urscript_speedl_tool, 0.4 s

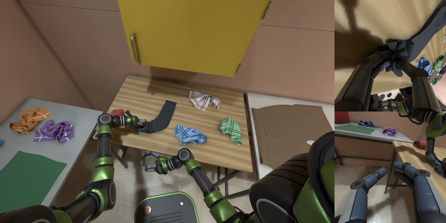R -129 795 246, -92 21 34, 29 -26 92, 14, tips 0 -16 145, 12 15 147, -12 15 147. L -147 792 445, 53 83 17, 79 -56 27, 3, tips 0 15 147, 12 -6 148, -12 -5 148. Base. Head -9 54. Camera 1595, 0 81 58, 100 0 0

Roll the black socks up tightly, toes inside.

speedl(in_tool([0.000, 0.000, 0.000, 0.00, 0.00, 0.00]), a=5) # right
rq_move(227) # right
set_thumb([0.000, 0.000, 0.000]) # right
set_index([0.000, 0.000, 0.000]) # right
set_middle([0.000, 0.000, 0.000]) # right
speedl(in_tool([0.001, 0.005, -0.015, 0.11, 0.01, 0.01]), a=5) # left
rq_move(255) # left
set_thumb([0.000, -0.011, -0.005]) # left
set_index([0.000, 0.010, -0.004]) # left
set_middle([0.000, 0.010, -0.002]) # left
set_base([0.000, 0.000, 0.000])
set_head([0.00, 0.00])
